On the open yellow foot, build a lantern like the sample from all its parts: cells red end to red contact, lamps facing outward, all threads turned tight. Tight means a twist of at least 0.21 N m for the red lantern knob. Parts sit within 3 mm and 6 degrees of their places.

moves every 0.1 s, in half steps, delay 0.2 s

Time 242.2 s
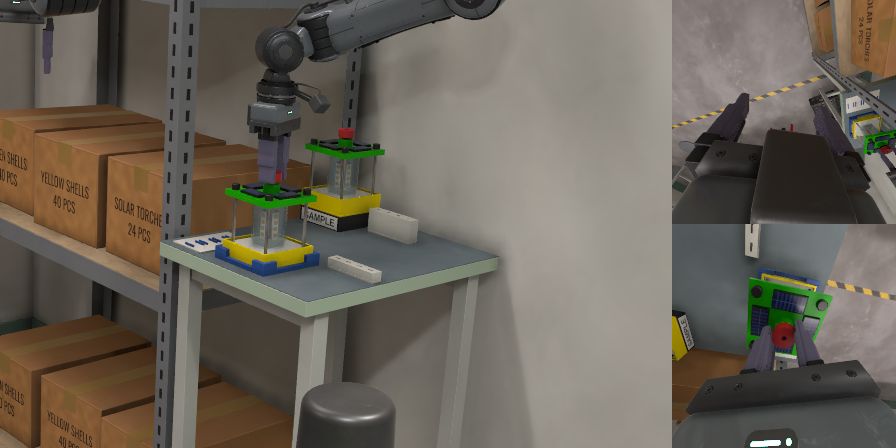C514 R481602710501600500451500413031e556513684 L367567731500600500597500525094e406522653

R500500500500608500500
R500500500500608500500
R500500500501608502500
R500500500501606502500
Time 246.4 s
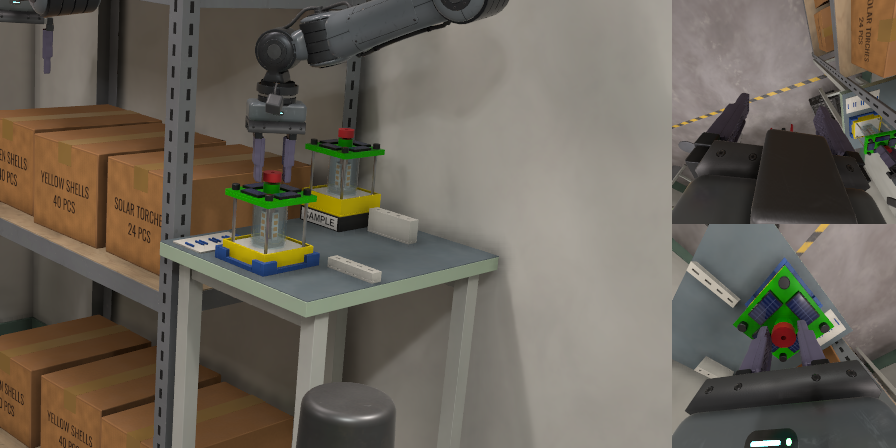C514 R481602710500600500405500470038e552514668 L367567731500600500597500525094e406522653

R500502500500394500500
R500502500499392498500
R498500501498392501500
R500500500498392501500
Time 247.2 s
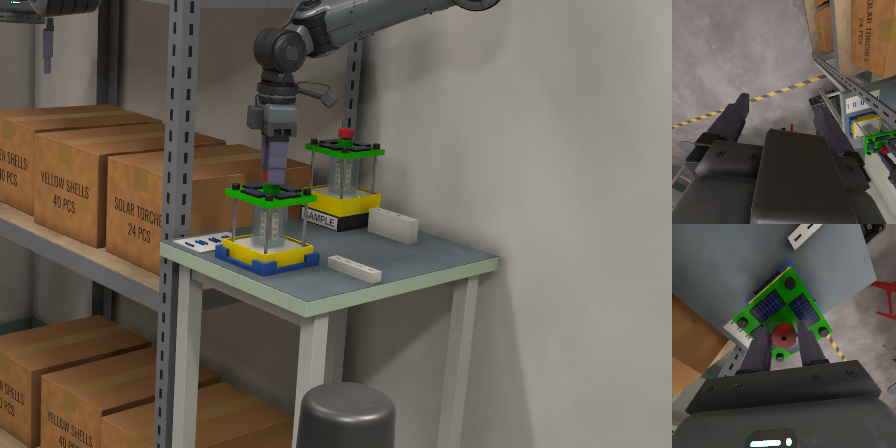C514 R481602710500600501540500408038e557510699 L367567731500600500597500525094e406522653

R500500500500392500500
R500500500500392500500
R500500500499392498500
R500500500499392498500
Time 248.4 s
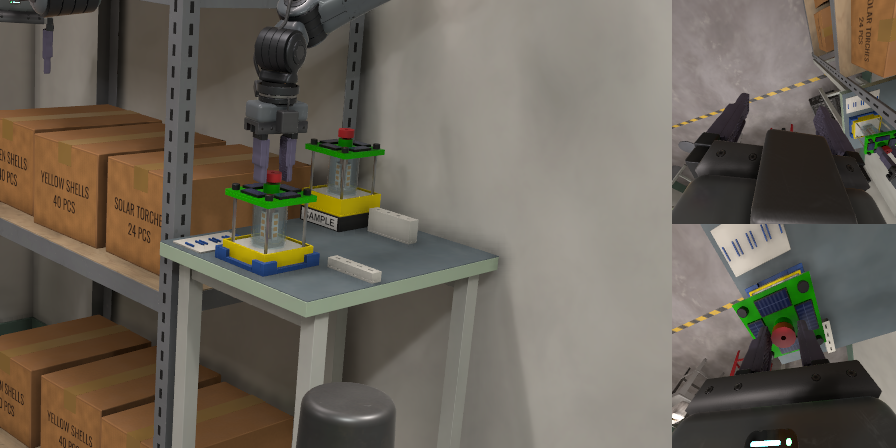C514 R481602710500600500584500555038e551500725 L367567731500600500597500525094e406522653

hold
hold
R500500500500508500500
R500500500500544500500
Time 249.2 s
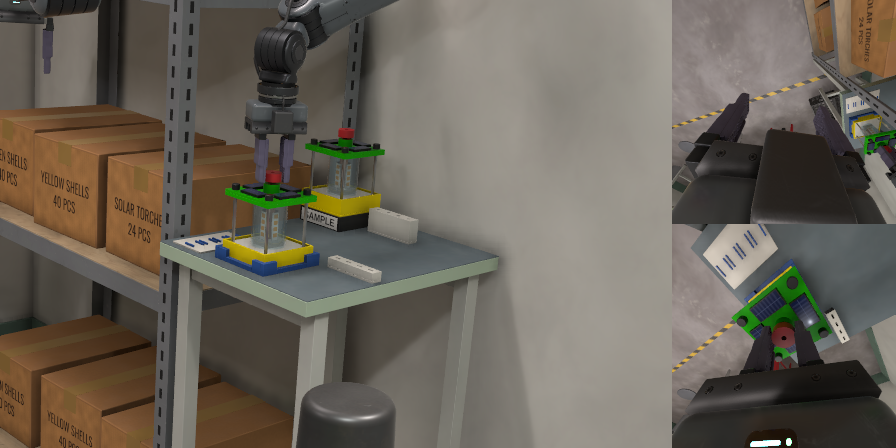C514 R481602710500600500597500524031e553502720 L367567731500600500597500525094e406522653

R500500500500604500500e510516455
R500500500500604500500
R500500500500604500500
R500500500500602500500
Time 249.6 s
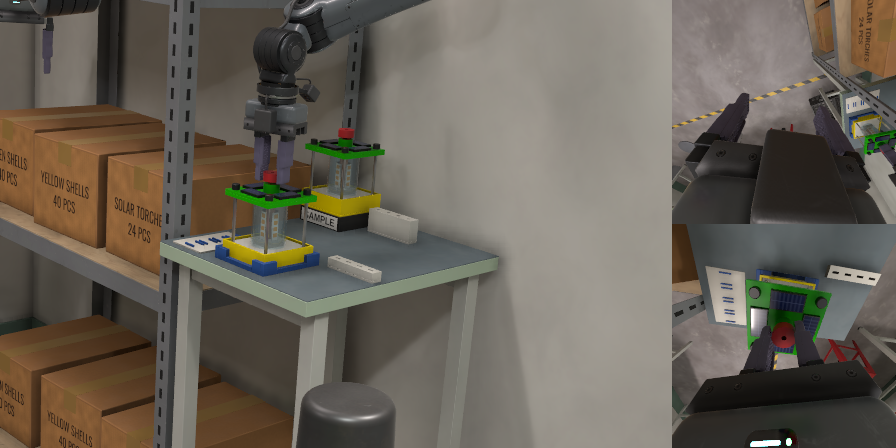C514 R481602710500600500585500447031e556506710 L367567731500600500597500525094e406522653

R500500500500602500500
R500500500500604500500
R500500500500604500500
R500500500500602500500
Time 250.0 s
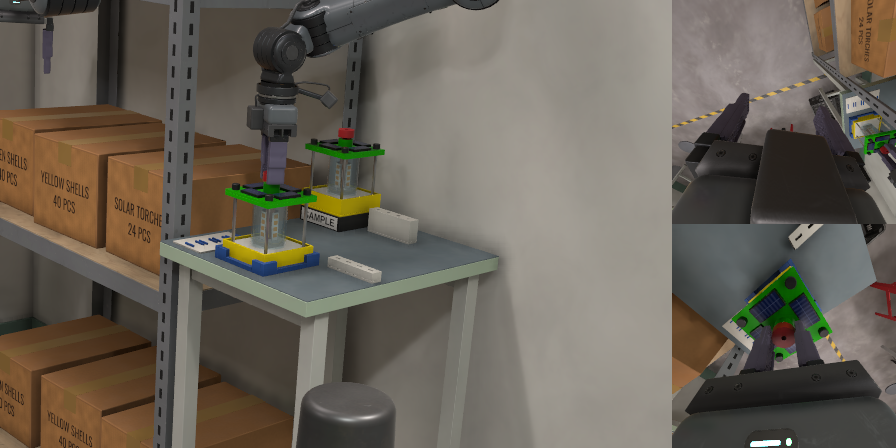C514 R481602710500600500522500402031e557510697 L367567731500600500597500525094e406522653

R500500500500602500500
R500500500500604500500
R500500500500604500500
R500500500500602500500
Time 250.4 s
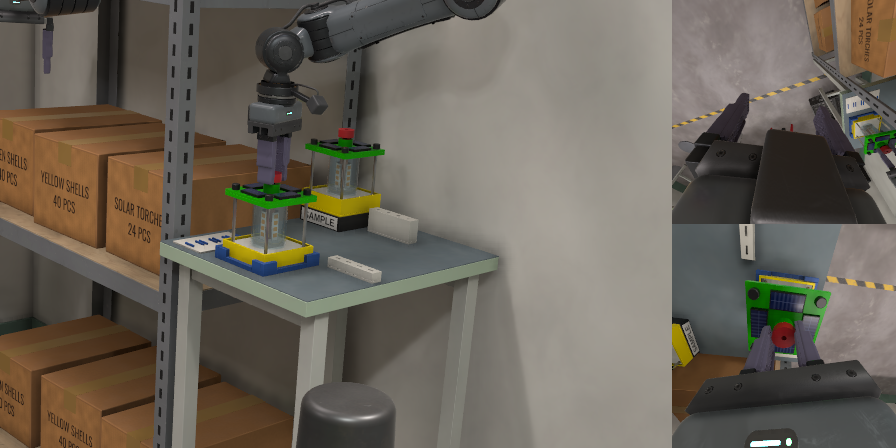C514 R481602710500600500445500416031e555513681 L367567731500600500597500525094e406522653

R500500500500602500500
R500500500500602500500
R500500500500602500500e477500451
R500500500500602500500
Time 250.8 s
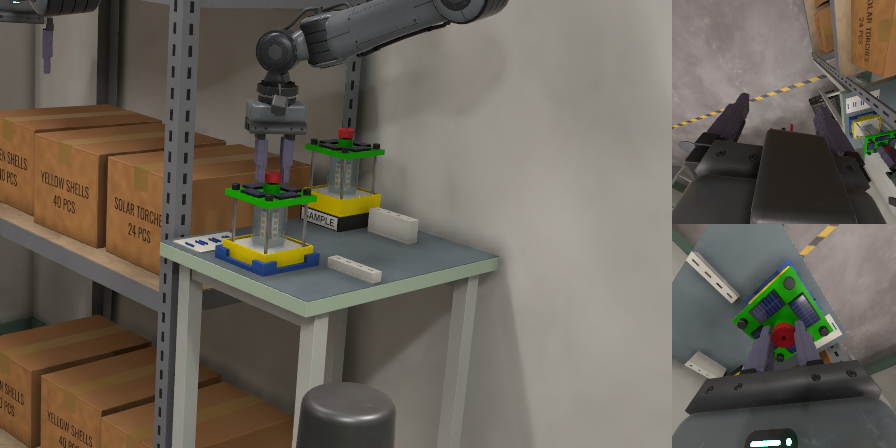C514 R481602710500600500402500481031e551514665 L367567731500600500597500525094e406522653

R500500500500602500500
R500500500500602500500
R500500500500602500500e467500463
R500500500501602502500
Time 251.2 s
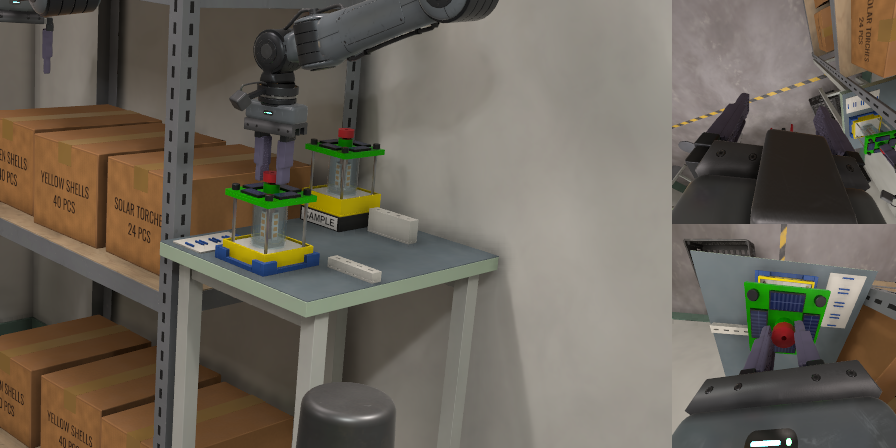C514 R481602710500600500418500557031e545514655 L367567731500600500597500525094e406522653

R498500501501602502500e459500466
R498500501500602500500
R498500501501596502500
R500500500501558502500
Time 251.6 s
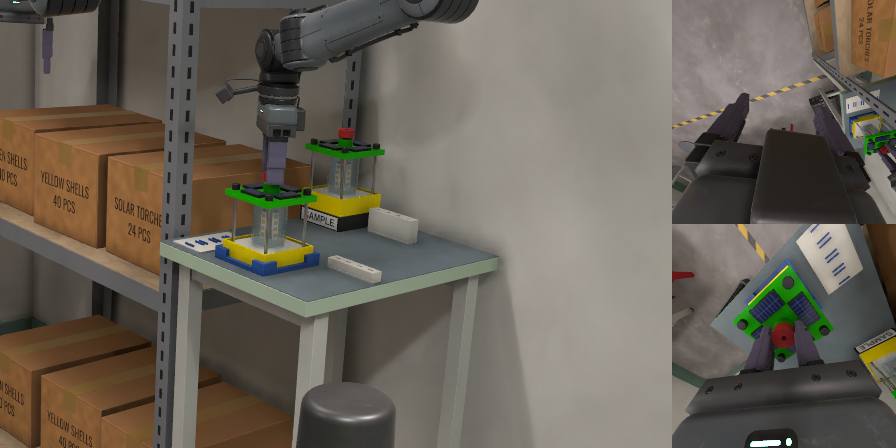C514 R481602710500600500484500599031e537514647 L367567731500600500597500525094e406522653

R500500500500518500500
hold
hold
R500500500500498500510
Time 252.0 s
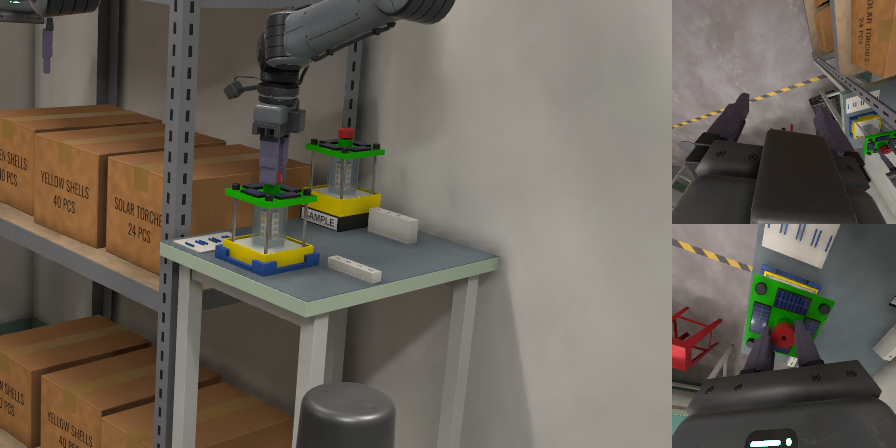C514 R481602710500600500529500596031e529514643 L367567731500600500597500525094e406522653

R500500500500500500507
hold
hold
R498498501500492500500
R498498501500456500500e529500515
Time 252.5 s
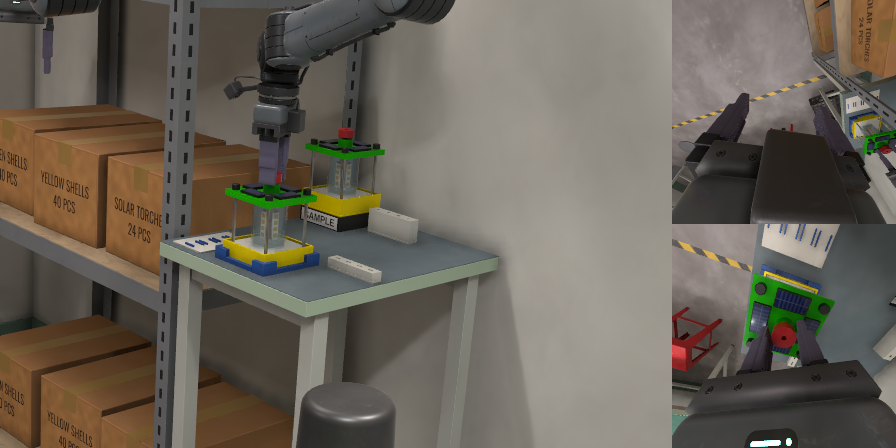C514 R481602710500600500530500596041e529514643 L367567731500600500597500525094e406522653

R501500502500418500500
R503500501500400500500
R500500500501398502500
R497500499499398503500e540500532
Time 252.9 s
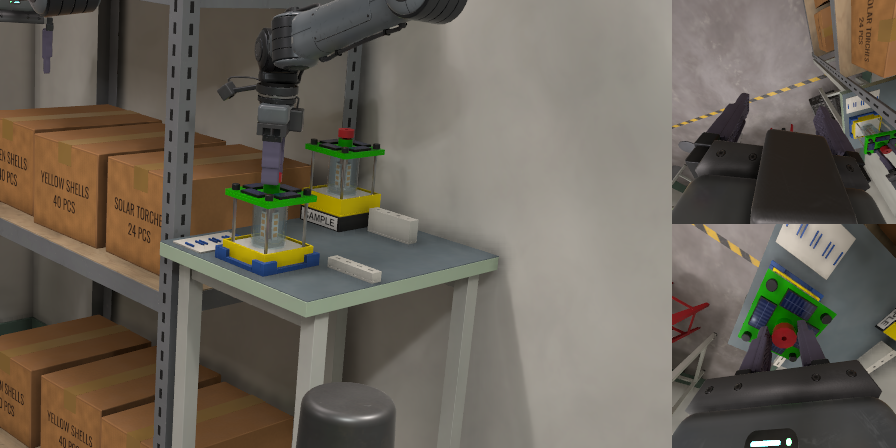C514 R481602710500600500497500600038e535514646 L367567731500600500597500525094e406522653

R500500500498400501500
R501500502500400500500
R499500498500406500500
R499500498500442500500
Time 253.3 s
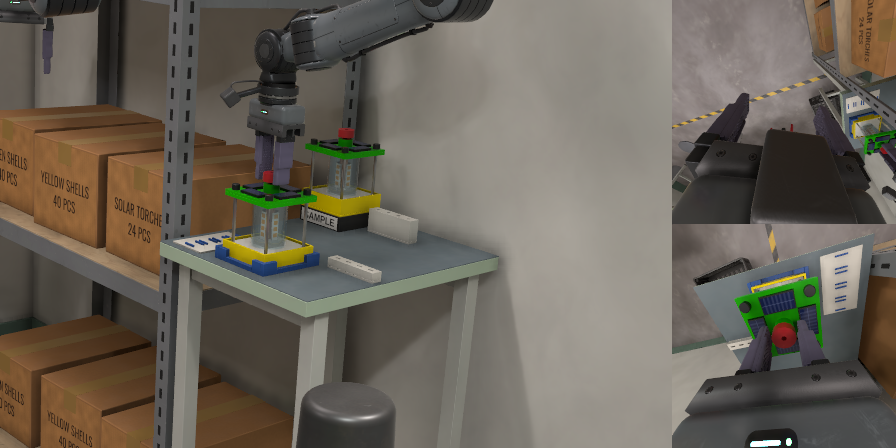C514 R481602710500600500427500568038e544514654 L367567731500600500597500525094e406522653

R500500500
hold
R500500500498502501477
hold
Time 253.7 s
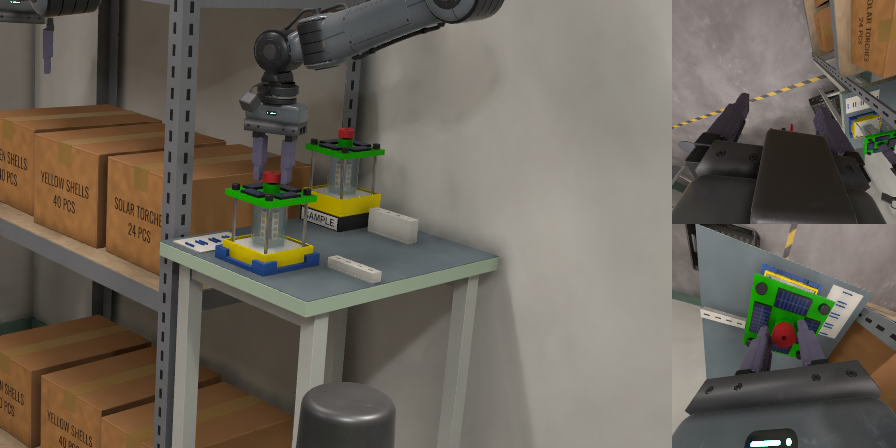C514 R481602710500600500404500529038e548514660 L367567731500600500597500525094e406522653

R500500500500500500500
hold
hold
hold
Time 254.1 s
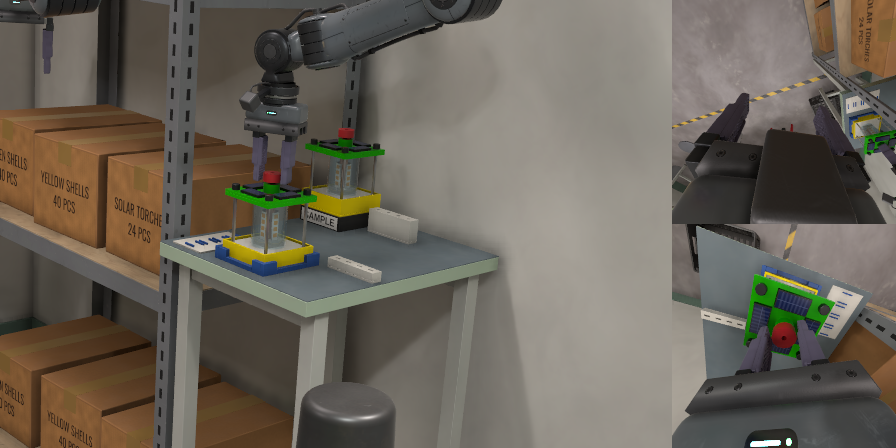C514 R481602710500600499404500529037e547514659 L367567731500600500597500525094e406522653

R500500500500506500500
R500500500500540500500
R500500500500574500500
R500500500500588500500
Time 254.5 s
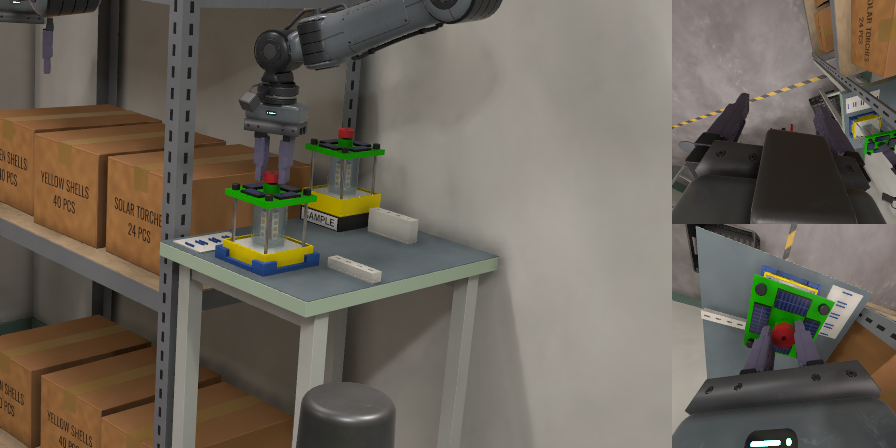C514 R481602710500600499405500531031e547514659 L367567731500600500597500525094e406522653

R500500500500590500500
R500500500500590500500
R500500500500592500500
R500500500500592500500
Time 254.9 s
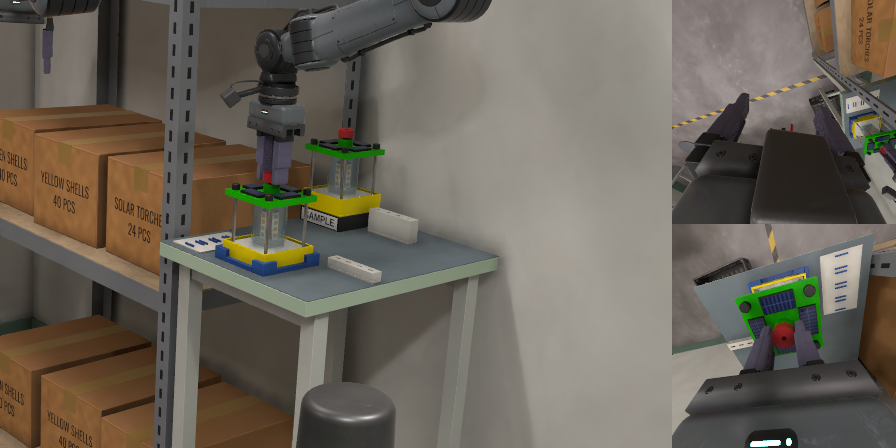C514 R481602710500600500440500580031e542514651 L367567731500600500597500525094e406522653

R500500500500592500500e461498474
R498500501500592500500
R500500500500584500500
R500500500500552500500
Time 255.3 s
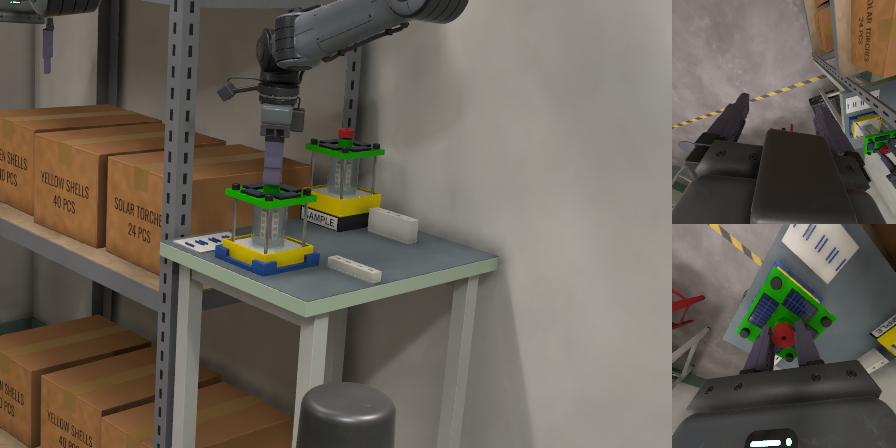C514 R481602710499600500506500600030e533514645 L367567731500600500597500525094e406522653

hold
R500500500500504500500
hold
R500500500500502500510
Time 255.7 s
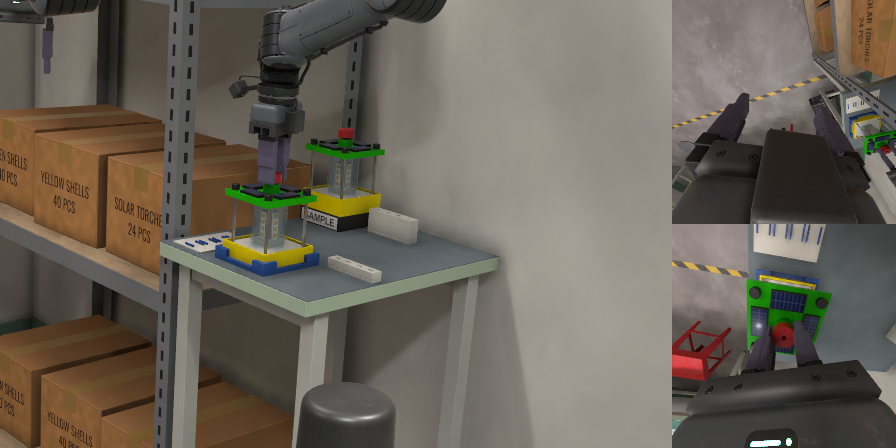C514 R481602710499600500544500590029e527514642 L367567731500600500597500525094e406522653

hold
hold
hold
hold
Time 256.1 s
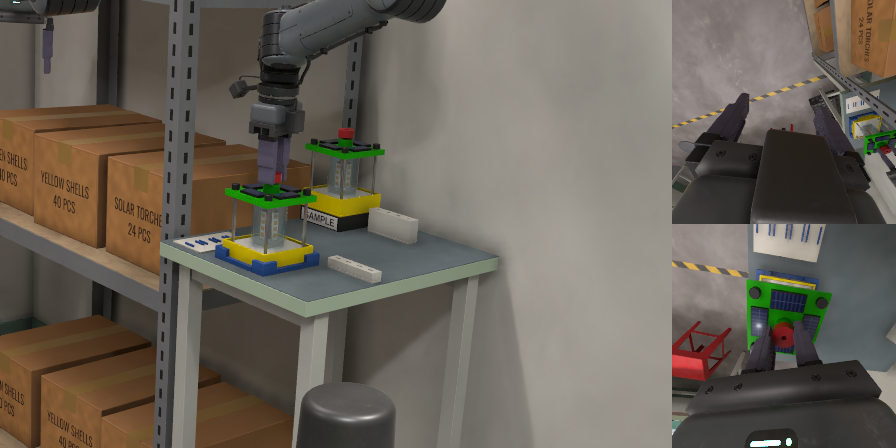C514 R481602710499600500544500590029e526514642 L367567731500600500597500525094e406522653

hold
hold
hold
R501478502
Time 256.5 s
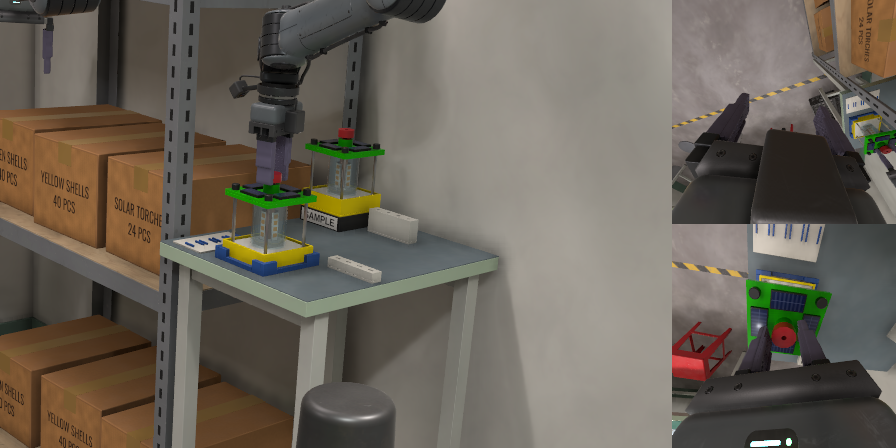C514 R481602710499600500545500589039e526514642 L367567731500600500597500525094e406522653

R502456504500494500500
R512438506500480500500
R521428507500464500500
R540436514500446500500
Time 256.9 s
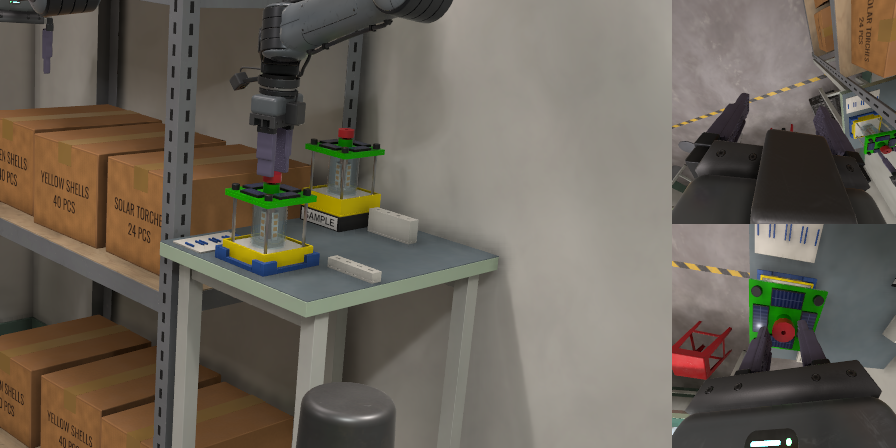C514 R481597710499600500543500590039e530514643 L367567731500600500597500525094e406522653

R553452519499432498500
R559474521499426498500
R557492521500428500500
R540504514500444500500
